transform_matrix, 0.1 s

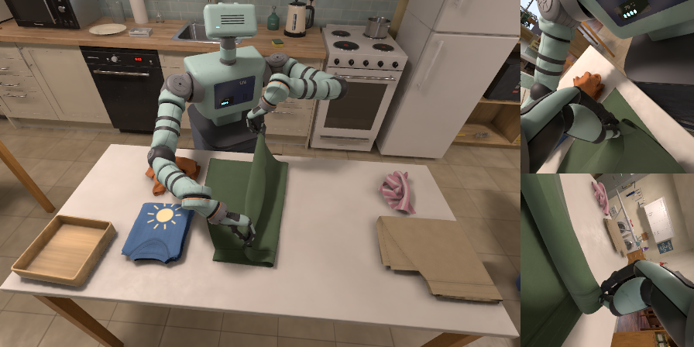R 703 -248 900, 35 2 -94, 41 89 18, 0, tips 13 41 101, 19 48 105, 4 46 104. L 342 -14 1002, 7 12 -99, 52 84 14, 0, tips 12 -30 105, 18 -41 105, 2 -40 105. Base. Camera 1106 -433 1610, -62 36 -70, 48 88 2
right matrix: -0.843 0.411 0.347 0.703 0.446 0.894 0.025 -0.248 -0.301 0.176 -0.937 0.900; gripper: 0.000; thumb: 0.013 0.041 0.101; index: 0.019 0.048 0.105; middle: 0.004 0.046 0.104
left matrix: -0.851 0.521 0.067 0.342 0.526 0.842 0.121 -0.014 0.006 0.138 -0.990 1.002; gripper: 0.000; thumb: 0.012 -0.030 0.105; index: 0.018 -0.041 0.105; middle: 0.002 -0.040 0.105
base: 0.000 0.000 0.000

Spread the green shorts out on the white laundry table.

right matrix: -0.843 0.411 0.347 0.703 0.446 0.895 0.024 -0.246 -0.301 0.175 -0.937 0.900; thumb: 0.017 0.064 0.087; index: 0.017 0.028 0.095; middle: 0.004 0.039 0.100
left matrix: -0.851 0.521 0.068 0.342 0.525 0.842 0.119 -0.011 0.005 0.137 -0.991 1.002; thumb: 0.017 -0.068 0.084; index: 0.015 -0.018 0.092; middle: 0.004 -0.030 0.099
base: -0.002 -0.003 0.000
